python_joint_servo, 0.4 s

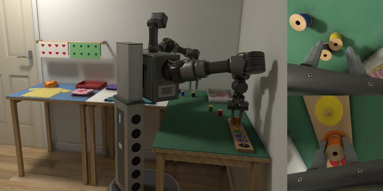R joints 115 58 -129 127 -69 0 101, 399 -387 796, 0 0 -100, -81 59 0, 31. L joints 108 26 -126 75 -67 23 38, 620 309 829, 0 0 -100, 98 -18 0, 49. Torso joints 605. Base. Camera -781 -1461 1332, 45 86 -25, 89 -46 1
right.servo_j([2.011, 1.016, -2.250, 2.224, -1.198, 0.001, 1.758])
right.gripper.move(0.031)
left.servo_j([1.884, 0.461, -2.197, 1.310, -1.173, 0.393, 0.662])
left.gripper.move(0.049)
torso.move(0.605)
base.move(0.000, 0.000, 0.000)

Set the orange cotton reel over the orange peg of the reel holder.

right.servo_j([2.012, 1.012, -2.266, 2.220, -1.183, -0.004, 1.755])
right.gripper.move(0.022)
left.servo_j([1.886, 0.460, -2.197, 1.309, -1.175, 0.396, 0.661])
torso.move(0.604)
